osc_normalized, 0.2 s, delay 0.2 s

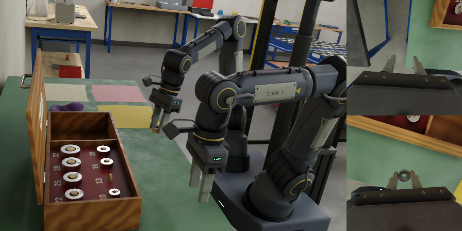R 394 -71 144, 20 7 -98, 34 -94 0, 33. L 418 357 192, 1 0 -100, -1 -100 0, 46. Base. Camera 715 956 616, -32 -88 -37, -95 29 12

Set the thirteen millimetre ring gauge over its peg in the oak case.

[0.160, 0.164, -0.001, 0.000, 0.000, 0.000, 0.55, 0.000, 0.000, 0.000, 0.000, 0.000, 0.000, 0.16, 0.000, 0.000, 0.000]
